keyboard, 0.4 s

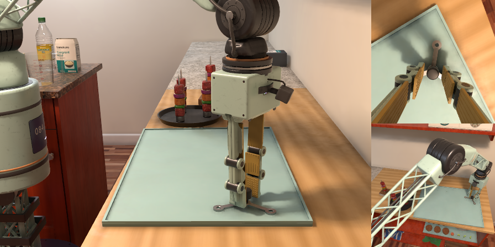R 106 387 788, 0 100 0, -64 0 -77, 41. Base. Camera 1308, -1 30 95, 100 3 0

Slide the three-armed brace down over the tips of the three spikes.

> f1 x40
